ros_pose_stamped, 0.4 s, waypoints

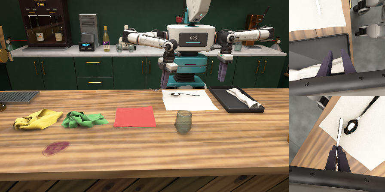R 441 -236 992, -12 -10 -99, 86 49 -16, 6. L 385 140 1018, 0 -1 -100, -100 0 0, 28. Base. Camera 1650 -411 1463, -91 4 -40, 4 100 1
right_pose: {position: {x: 0.4405, y: -0.2365, z: 0.9918}, orientation: {x: -0.500, y: -0.863, z: 0.074, w: 0.029}}
right_gripper: {position: 0.0061}
left_pose: {position: {x: 0.3847, y: 0.1404, z: 1.0177}, orientation: {x: 0.706, y: -0.708, z: 0.002, w: 0.003}}
left_gripper: {position: 0.0278}
base: {forward: 0.0000, left: 0.0000, turn_left: 0.000}

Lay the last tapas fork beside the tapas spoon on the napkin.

right_pose: {position: {x: 0.4296, y: -0.1334, z: 0.9901}, orientation: {x: -0.635, y: -0.770, z: 0.053, w: 0.039}}
right_gripper: {position: 0.0000}
left_pose: {position: {x: 0.3846, y: 0.1402, z: 1.0176}, orientation: {x: 0.706, y: -0.708, z: 0.003, w: 0.003}}
